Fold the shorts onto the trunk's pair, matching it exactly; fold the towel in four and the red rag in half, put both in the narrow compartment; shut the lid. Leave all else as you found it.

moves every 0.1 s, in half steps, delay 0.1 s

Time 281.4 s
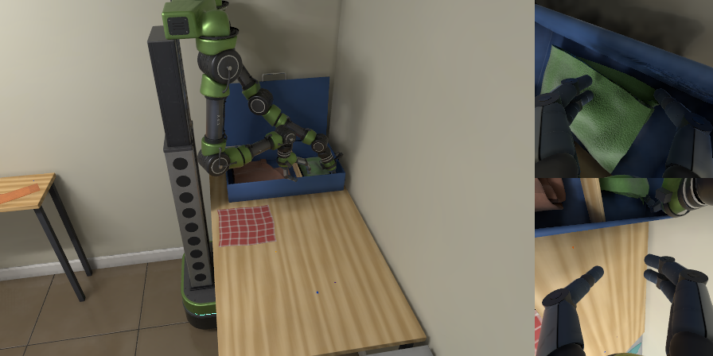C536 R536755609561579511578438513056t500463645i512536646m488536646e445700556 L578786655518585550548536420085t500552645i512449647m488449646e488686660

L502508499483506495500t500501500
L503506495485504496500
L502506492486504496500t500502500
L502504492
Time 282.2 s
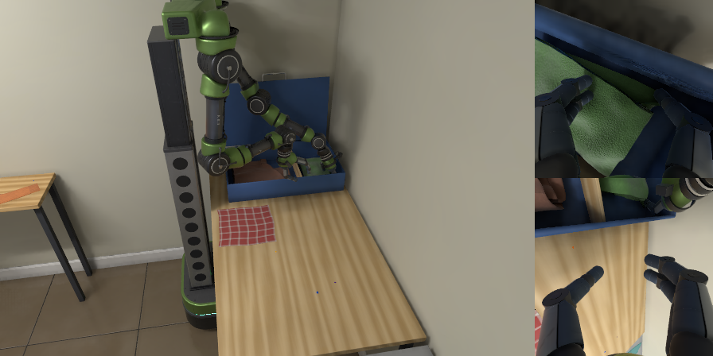C536 R536755609561579511578438513056t500463645i512536646m488536646e445700556 L579787654522590537546524414086t500552646i512449647m488449646e487688664

L493464504t500501500i500501500m500501500
L490452508501500498500t500495500i500504500m500504500
L485444510501500496500t500497500i500502500m500502500
L484436514500500494500t500497500i500503500m500503500
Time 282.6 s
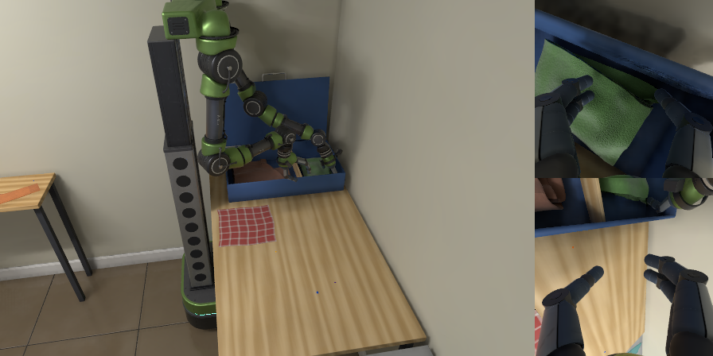C536 R536755609561579511578438513056t500463645i512536646m488536646e445700556 L578782654522590537546524414083t500551646i512451647m488451646e482690665

L481432518502500492500t500499500i500501500m500501500
L481440518502500492500
L483450516502500494500t500499500
L489468511
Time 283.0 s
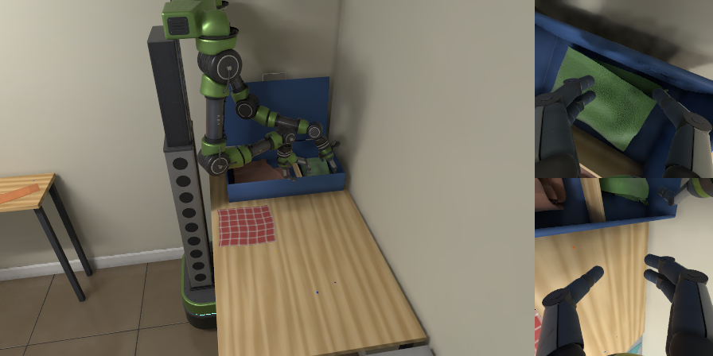C536 R536755609561579511578438513056t500463645i512536646m488536646e445700556 L576772657526589538547523414080t500550646i512452646m488452646e472695667

hold
hold
hold
hold
L496496499500504500500t500499500i500501500
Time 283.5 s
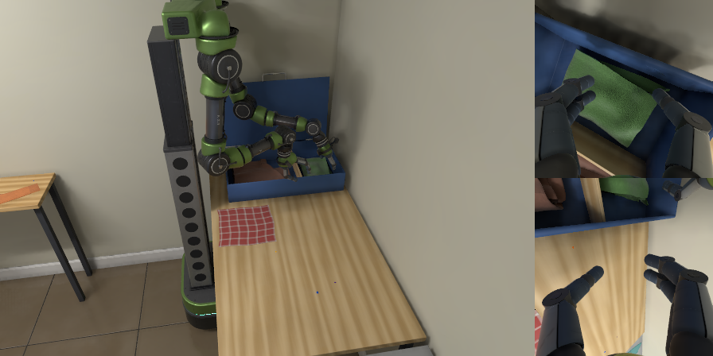C536 R536755609561579511578438513056t500463645i512536646m488536646e445700556 L575769658526589538547522414080t500549646i512452646m488452646e469696668

L494492500500508500500m500501500
L487486503502516501500t500496500i500503500m500504500
L482480506502522501500t500497500m500502500
L476476506503530503500t500496500i500504500m500504500
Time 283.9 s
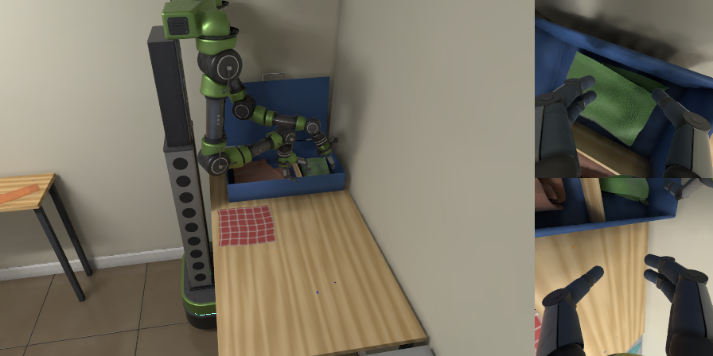C536 R536755609561579511578438513056t500463645i512536646m488536646e445700556 L574768658528589537542523412076t500547646i512454646m488454646e468696668

L471472507503536503500t500499500i500501500m500501500
L467470508505540503500t500499500i500501500
L465470507505542503500m500501500
L463470509508544502500t500496500i500503500m500504500
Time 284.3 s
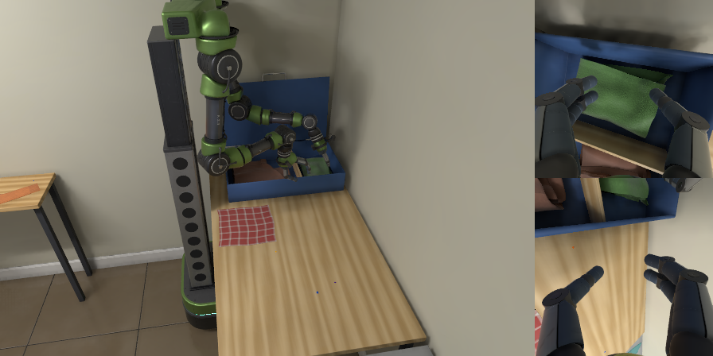C536 R536755609561579511578438513056t500463645i512536646m488536646e445700556 L570764659534588533524525406072t500545645i512456646m488456646e463698670

L463474507508544502500t500498500i500502500m500502500
L461478506508542502500t500496500i500504500m500503500
L459480506510542503500t500499500i500501500m500501500
L455482507512542501500i500501500
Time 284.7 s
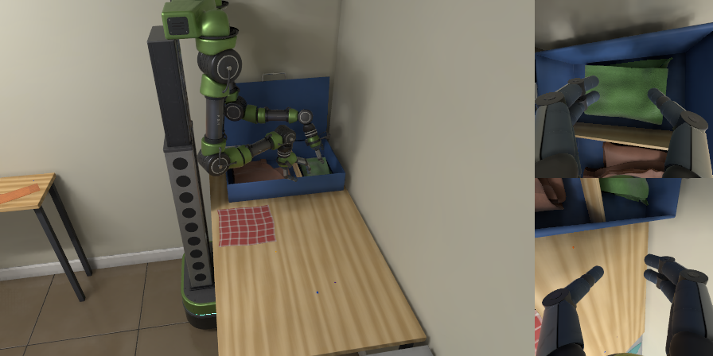C536 R536755609561579511578438513056t500463645i512536646m488536646e445700556 L564760660540588527501529404066t500542646i512459646m488459646e457699672

L451482506514546502500t500499500
L447484505515546500500i500501500m500501500
L445484504516548500500
L445486504519548499500t500496500i500503500m500503500
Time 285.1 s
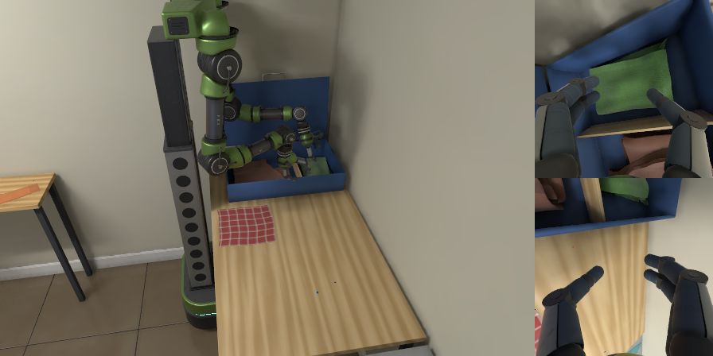C536 R536755609561579511578438513056t500463645i512536646m488536646e445700556 L557757661546586523478536409065t500541646i512459647m488459646e450700673

L446488502521548499500t500498500
L446490500519546499500t500496500i500503500m500503500
L449492499518544501500t500499500
L449496497518542501500t500501500i500501500m500501500
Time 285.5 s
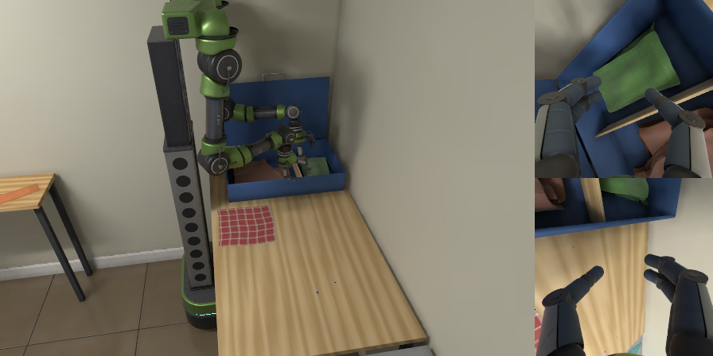C536 R536755609561579511578438513056t500463645i512536646m488536646e445700556 L548755661553583519454546424058t500538646i512462647m488462646e441701674

L452498495520542501500t500501500
L450500493523544500500
L450498493525546500500t500499500i500501500
L448500493527546501500m500501500
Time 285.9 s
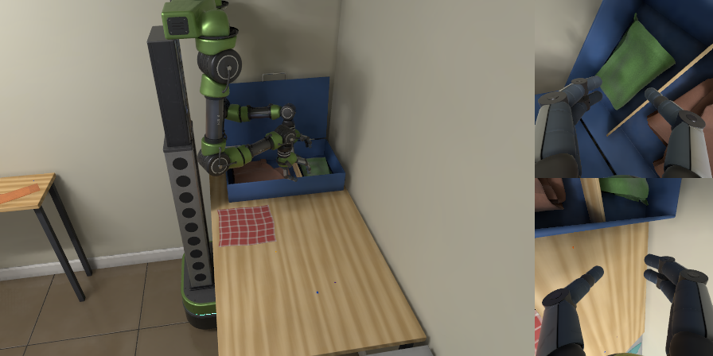C536 R536755609561579511578438513056t500463645i512536646m488536646e445700556 L541755660556581516440553440059t500539646i512462647m488462646e436701674

L448500494527546501500
L450500495524544502500
L452500494524540502500
L458498493520536501500
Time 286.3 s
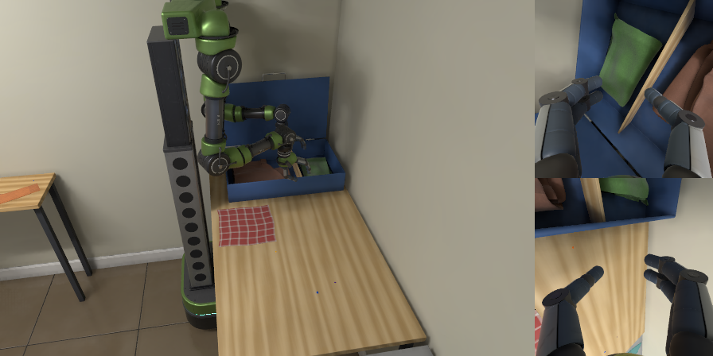C536 R536755609561579511578438513056t500463645i512536646m488536646e445700556 L534755659559580512427559465058t500538646i512463647m488463646e430700676

L464498495518530501500t500499500
L472498497514524502500i500501500m500501500
L480498497510516501500
L488500499506510500500
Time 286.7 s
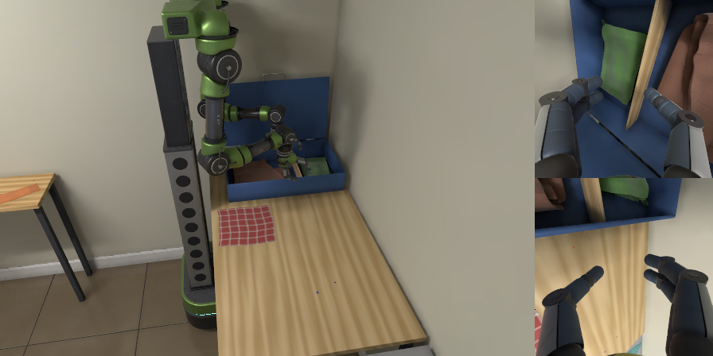C536 R536755609561579511578438513056t500463645i512536646m488536646e445700556 L528755658561579510423561485057t500537646i512463647m488463646e425700678

hold
hold
hold
hold
B496497500
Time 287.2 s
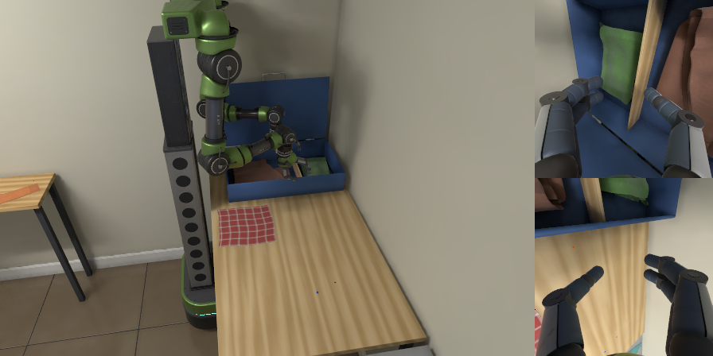C536 R536755609561579511578438513056t500463645i512536646m488536646e445700556 L527755658561579510423562487057t500537646i512463647m488464646e424700678

B488491500
B479483500
B470476500
B462470500
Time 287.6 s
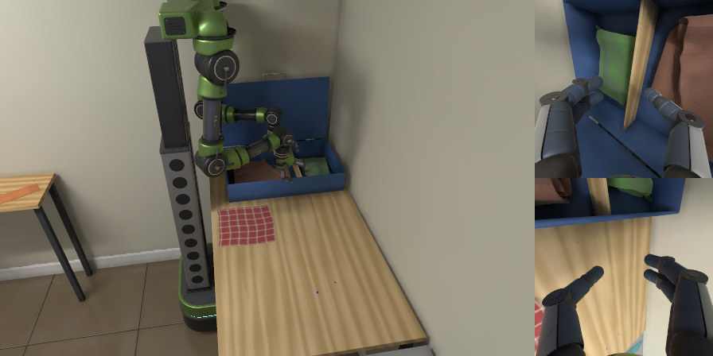C536 R530755603560579510578439513056t500463645i512536646m488536646e438700549 L522755652561579509422562487056t500537646i512463647m488464646e417700671

B456465500
B451461500
B448458500
B445457500
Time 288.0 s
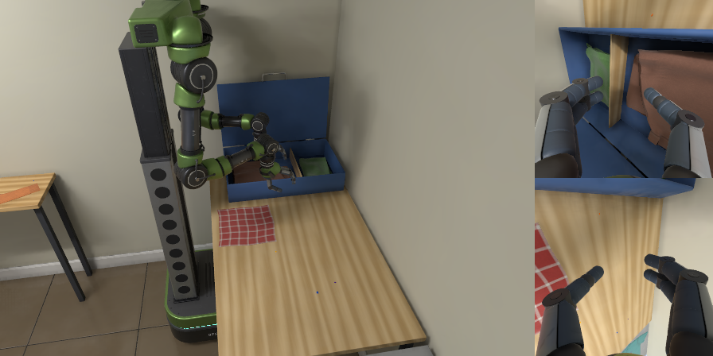C536 R513755583561579511578438513056t500463645i512536646m488536646e422700531 L504755633561579510423562487056t500537646i512463647m488464646e401700653

B445456500
B445456500
B447458500
B450461500
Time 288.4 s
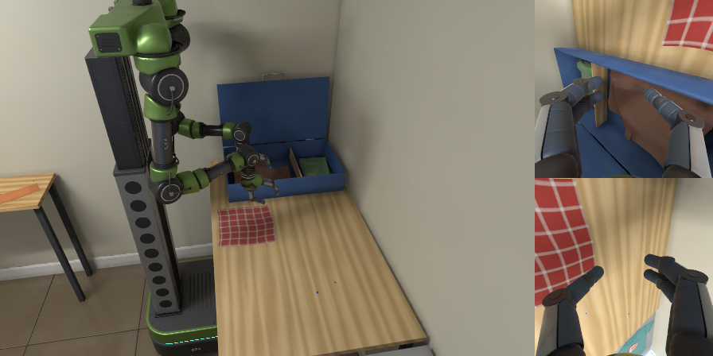C536 R496755564561579511578438513056t500463645i512536646m488536646e407700515 L487755614561579510423562487056t500537646i512463647m488464646e386700637

B456465500
B462470500
B470476500
B478482500
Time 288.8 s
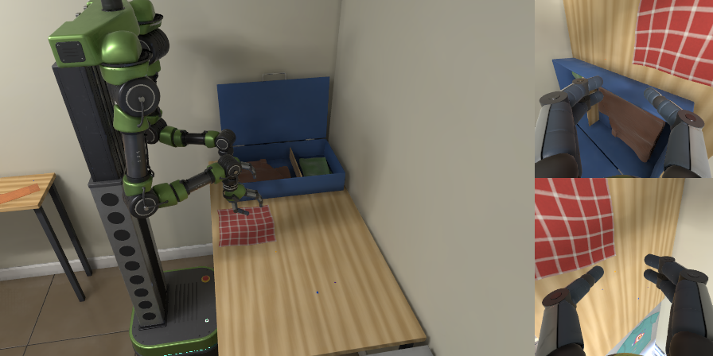C536 R480755547561579511578438513056t500463645i512536646m488536646e391700497 L472754597561578510423562487056t500537646i512463647m488464646e370700619

B487489500
hold
hold
hold
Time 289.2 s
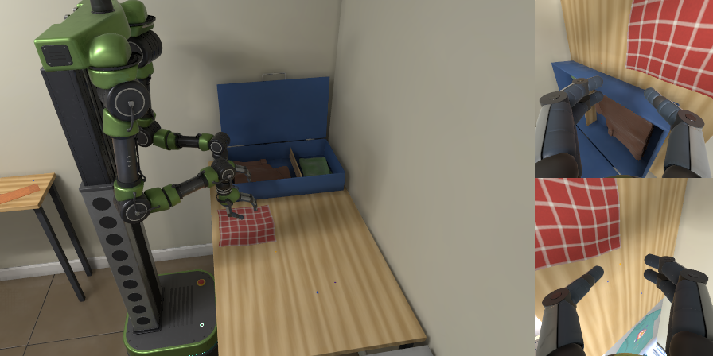C536 R476755543561579511578438513056t500463645i512536646m488536646e386700491 L468755592561578510423562487056t500537646i512463647m488464646e365700613

hold
hold
hold
hold
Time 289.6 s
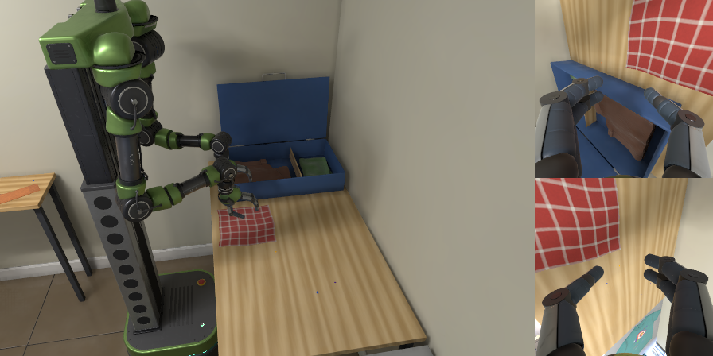C536 R477755544561579511578439513056t500463645i512536646m488536646e386700491 L469755594561579510422562487056t500537646i512463647m488464646e365700613

hold
hold
hold
R498506499499500504500t500501500i500499500 L498506499499500504500t500499500i500501500m500501500
